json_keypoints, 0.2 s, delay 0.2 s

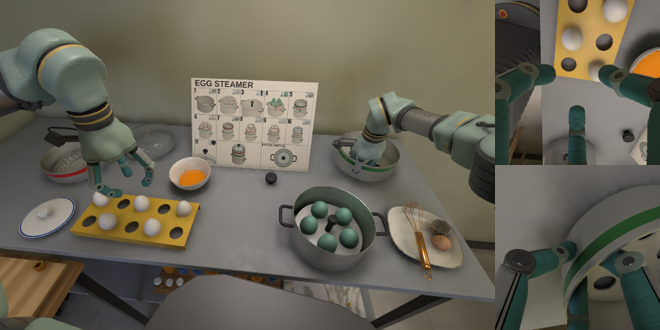R 692 -213 50, 15 -7 -99, 90 -39 17, 0, tips 0 -8 146, 5 4 146, -5 4 146. L 348 343 213, 0 0 -100, 70 71 0, 47, tips 0 31 147, 28 -16 147, -27 -16 147. Base. Head 14 44. Camera 106 21 566, 69 17 -70, 24 -97 0
{"right": {"points": [673.8, -204.2, 168.1, 683.3, -208.6, 48.1, 701.4, -216.5, 51.5], "thumb": [0.0, -8.4, 146.1], "index": [5.5, 4.2, 145.9], "middle": [-4.6, 4.2, 146.3]}, "left": {"points": [348.5, 343.3, 333.1, 371.3, 366.8, 213.0, 324.4, 319.4, 213.3], "thumb": [0.0, 31.0, 146.8], "index": [27.5, -16.0, 147.0], "middle": [-26.8, -16.1, 146.6]}, "base": [0.0, 0.0, 0.000], "head": [0.243, 0.769]}

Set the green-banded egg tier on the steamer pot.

{"right": {"points": [673.8, -204.3, 175.4, 668.4, -202.1, 52.6, 717.2, -223.4, 61.9], "thumb": [0.0, 18.5, 127.7], "index": [-22.5, -15.8, 117.9], "middle": [23.4, -15.8, 118.2]}, "left": {"points": [348.1, 343.0, 333.5, 370.8, 366.4, 213.4, 324.1, 319.2, 213.7], "thumb": [0.0, 30.7, 146.8], "index": [27.7, -16.7, 146.9], "middle": [-26.4, -16.1, 146.5]}, "base": [0.0, -0.2, 0.000]}
